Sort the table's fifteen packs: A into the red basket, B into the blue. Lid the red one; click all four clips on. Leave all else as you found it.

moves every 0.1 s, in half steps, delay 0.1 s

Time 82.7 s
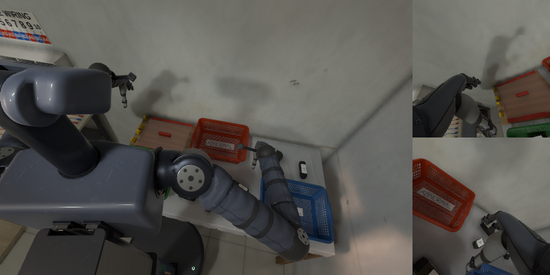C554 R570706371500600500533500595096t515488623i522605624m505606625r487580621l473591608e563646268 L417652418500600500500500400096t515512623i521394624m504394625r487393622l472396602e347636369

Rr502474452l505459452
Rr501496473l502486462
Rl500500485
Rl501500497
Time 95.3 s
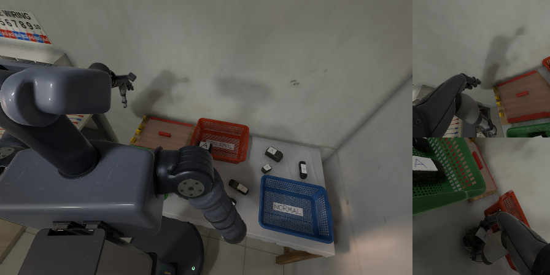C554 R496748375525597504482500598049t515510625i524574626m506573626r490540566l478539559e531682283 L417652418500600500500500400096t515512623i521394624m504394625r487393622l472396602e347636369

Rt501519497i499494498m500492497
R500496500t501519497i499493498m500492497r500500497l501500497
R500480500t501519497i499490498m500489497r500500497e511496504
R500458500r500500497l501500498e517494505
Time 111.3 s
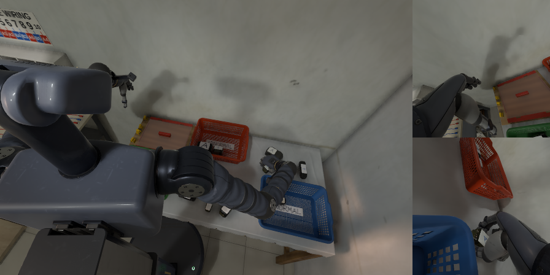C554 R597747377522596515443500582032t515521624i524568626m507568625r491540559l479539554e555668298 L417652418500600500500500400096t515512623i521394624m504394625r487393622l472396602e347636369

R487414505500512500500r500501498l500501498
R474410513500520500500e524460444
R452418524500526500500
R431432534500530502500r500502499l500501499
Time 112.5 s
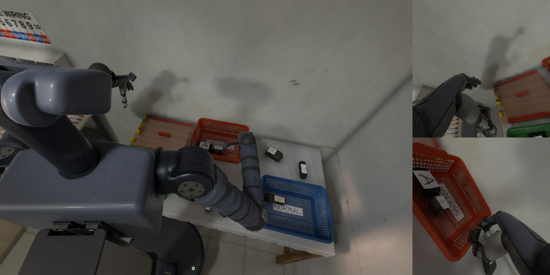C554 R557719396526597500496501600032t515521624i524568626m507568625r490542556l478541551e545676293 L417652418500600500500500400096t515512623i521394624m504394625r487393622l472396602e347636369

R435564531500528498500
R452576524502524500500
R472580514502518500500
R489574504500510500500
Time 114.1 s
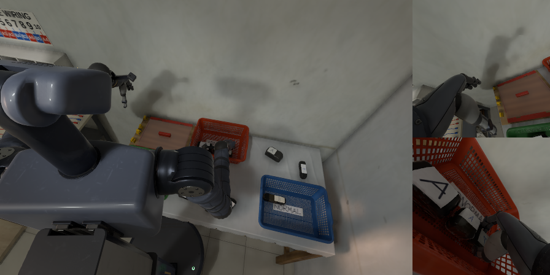C554 R542750404525597494522501598033t516520625i524568626m507568625r490543556l478541551e521688304 L417652418500600500500500400096t515512623i521394624m504394625r487393622l472396602e347636369

R500500500t500497500i500504500m500503500
Rt500496500i500504500m500504500
R500498500t500490500i500513500m500512500r500498503l500500503
R500480500t500489500i499515500m500515500r501497504l500499503
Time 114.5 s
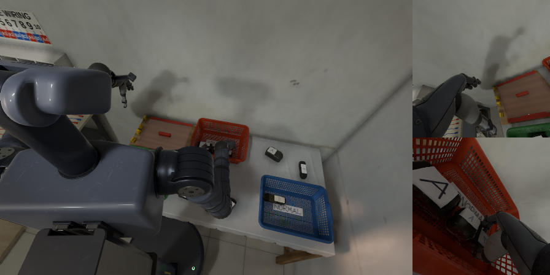C554 R542750404525597494522501598040t515517625i525573626m507572625r490543556l478541551e521688305 L417652418500600500500500400096t515512623i521394624m504394625r487393622l472396602e347636369

R500458500m500512500r500500505l501498506
R500436498r500500503l500499504
R497424495500502500500r500500502
R487414484500502502500m500501500r500500502l500500502
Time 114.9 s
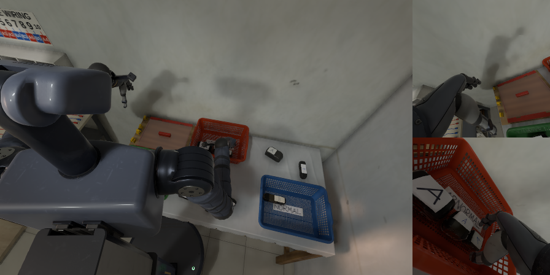C554 R542742404525597494522501598065t515506625i524587626m507586625r490541561l478540556e522688303 L417652418500600500500500400096t515512623i521394624m504394625r487393622l472396602e347636369

R474412471501502506500r500500502
R458424451501504506500r500500502
R445440438502504508500r500500502l501500501
R437460427500504508500
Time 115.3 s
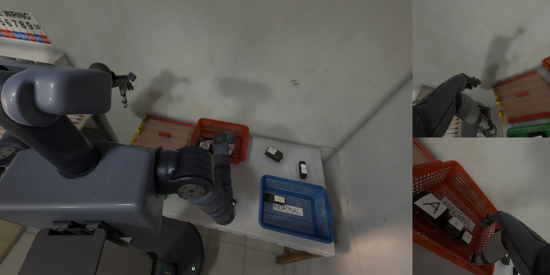C554 R536724398522597495524500597066t515506625i524587626m507587625r490541564l478540558e523688297 L417652418500600500500500400096t515512623i521394624m504394625r487393622l472396602e347636369

R435474421500504508500r500500502
R431488418502504508500r500499501l500499501e468492423
R431494418502504510500r500499501e490482418
R431498418502504510500e496476419
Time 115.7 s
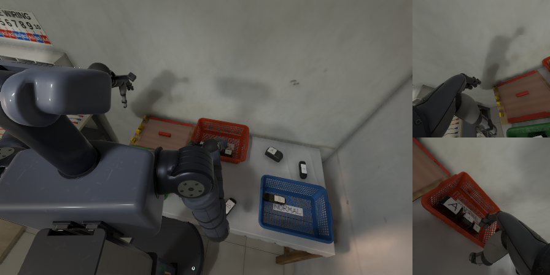C554 R522717382517599496526500596066t515506625i524587626m507587625r490541566l479539559e516687282 L417652418500600500500500400096t515512623i521394624m504394625r487393622l472396602e347636369

R431502418502504510500e503470422
R431502420502504510500e497466423
R431504420502502508500e502462428
R431512420502502508500e491458426
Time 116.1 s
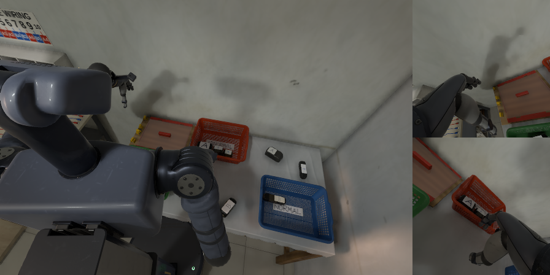C554 R507717364510600497529500596066t515506625i524587626m507587625r490540566l478539560e516681265 L417652418500600500500500400096t515512623i521394624m504394625r487393622l472396602e347636369

R433520421502504508500e492456430
R436534425502504510500e496456440
R442548432502502508500e505462454
R455560446501502506500e511474475
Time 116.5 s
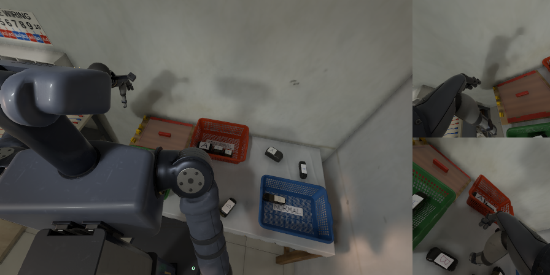C554 R492721348504600499532500595066t515506625i524587626m507587625r490540566l478539560e514672250 L417652418500600500500500400096t515512623i521394624m504394625r487393622l472396602e347636369

R468568463501502506500
R484566479
R492558489
R497544495
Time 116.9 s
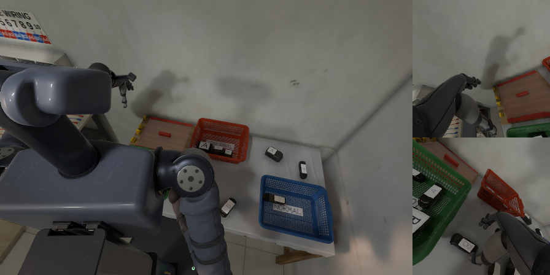C554 R485735339500600500533500594066t515506625i524587626m507587625r490540566l478539560e514668246 L417652418500600500500500400096t515512623i521394624m504394625r487393622l472396602e347636369

R500532498
R500518500
R500506502
hold
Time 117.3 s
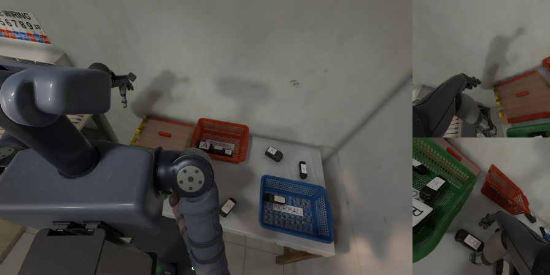C554 R484742338500600500533500594066t515506625i524587626m507587625r490540566l478539560e513669247 L417652418500600500500500400096t515512623i521394624m504394625r487393622l472396602e347636369

hold
hold
R498514498500502500500t500505500i500496500m500495500e513508512
R495530497500506500500e518512521
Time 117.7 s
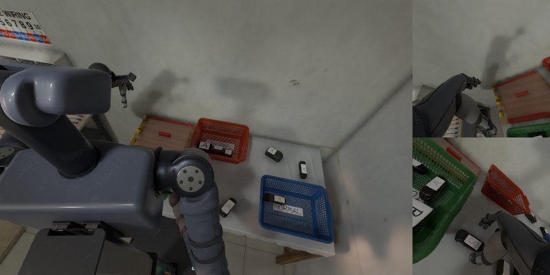C554 R484743338500600500533500594066t515506625i524587626m507587625r490540566l478539560e513670247 L417652418500600500500500400096t515512623i521394624m504394625r487393622l472396602e347636369

R498536498i500496500m500495500
R500534500t499504500i500496500m500495500
R500528498t499504500i500495500m500495500
R500520498t500504500i500495500m500495500
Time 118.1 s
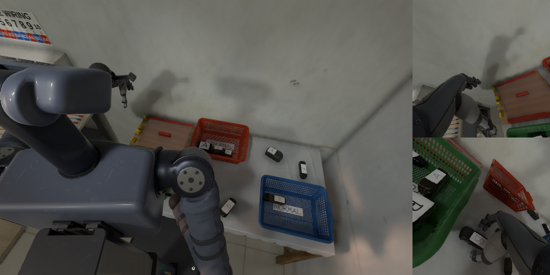C554 R483750338500600500535500594054t515512625i524582626m507580625r490540566l478539560e514672250 L417652418500600500500500400096t515512623i521394624m504394625r487393622l472396602e347636369

R500512500t500504500i500495500m500495500
Rt500504500i500495500m500495500
Rt500504500i500495500m500495500
Rt500504500i500494500m500495500
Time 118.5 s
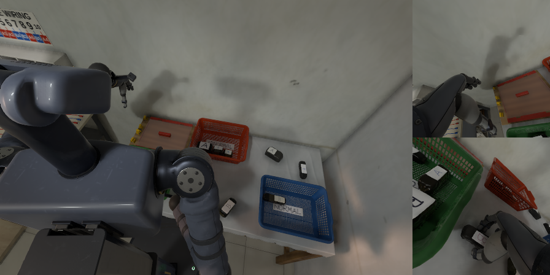C554 R483752338500600500535500594043t515517625i524575626m507574625r490540566l478539560e514672251 L417652418500600500500500400096t515512623i521394624m504394625r487393622l472396602e347636369

Rt500504500i500494500m500495500
Rt500505500i500494500m500495500
Rt500505500i500494500m500495500
Rt500501500i500494500m499500500
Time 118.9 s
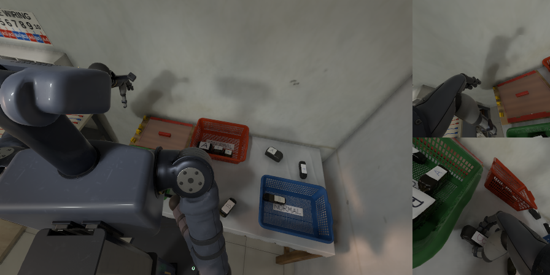C554 R483752338500600500535500594033t515521625i524568626m507568625r490540566l478539560e514672251 L417652418500600500500500400096t515512623i521394624m504394625r487393622l472396602e347636369

Rt500504499i500498499m500498499
Rt501511497i499496498m500496498r500500498l501501498
Rt501518496i499493498m500493498r500500497
Rt502519496i499491498m499492498r500500497l501500497
